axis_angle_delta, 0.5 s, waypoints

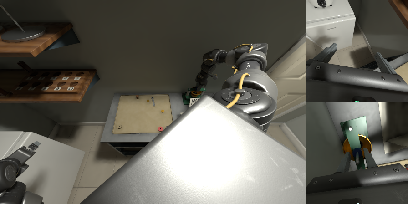R 326 -742 173, 0 0 -100, -75 66 0, 38. L 512 324 337, 69 21 -69, 29 -96 0, 110. Base. Head -41 54. Camera 106 -48 812, 45 -38 -81, -65 -76 0

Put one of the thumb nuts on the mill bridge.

right position: 4.9 6.4 2.0; rotation: 0.00 -0.01 1.00 10.0; gripper: 4.1
left position: 0.0 0.0 0.0
base: 0.0 0.0 0.0
